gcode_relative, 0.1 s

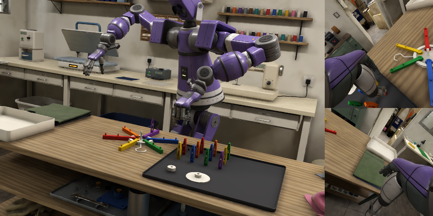R 371 -389 222, 0 0 -100, 95 30 0, 96, tips 15 -12 123, 21 106 124, 4 106 125, -13 107 122. L 378 367 127, 0 0 -100, -100 -8 -1, 21, tips 15 -22 124, 15 -72 125, 7 -43 74, -10 -40 66. Base. Camera 1321 1367 489, -63 -75 -22, -78 62 9

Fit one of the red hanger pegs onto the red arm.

T2 G91 G1 X1.3 Y11.2 Z-0.8 A-0.1 B0.0 C5.7 S21.2
